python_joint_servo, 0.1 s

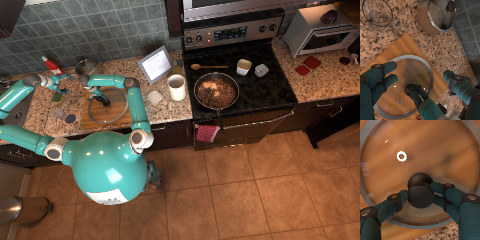R joints 122 25 -77 79 -76 91 -163, 454 93 86, 1 -1 -100, 44 90 0, 33, tips 0 -25 144, 12 23 146, -12 26 146. L joints 158 92 -112 114 -72 70 11, 495 251 256, 50 -16 -85, 64 -60 49, 74, tips 0 46 146, 12 -45 147, -12 -45 147. Torso joints 438. Base. Camera -285 -486 1124, 44 3 -90, -9 -99 -8
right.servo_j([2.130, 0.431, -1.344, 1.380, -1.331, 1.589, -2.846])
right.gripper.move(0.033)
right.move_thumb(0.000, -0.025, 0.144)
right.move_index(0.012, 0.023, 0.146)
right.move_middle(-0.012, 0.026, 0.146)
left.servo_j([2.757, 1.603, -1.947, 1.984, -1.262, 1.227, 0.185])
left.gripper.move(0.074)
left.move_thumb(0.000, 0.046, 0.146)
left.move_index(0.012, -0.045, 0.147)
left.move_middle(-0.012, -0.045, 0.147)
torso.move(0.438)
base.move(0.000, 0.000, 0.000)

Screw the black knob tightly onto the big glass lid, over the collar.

right.servo_j([2.122, 0.430, -1.348, 1.385, -1.337, 1.582, -2.843])
right.gripper.move(0.018)
right.move_thumb(0.000, -0.005, 0.137)
right.move_index(0.012, 0.008, 0.141)
right.move_middle(-0.012, 0.007, 0.140)
left.gripper.move(0.075)
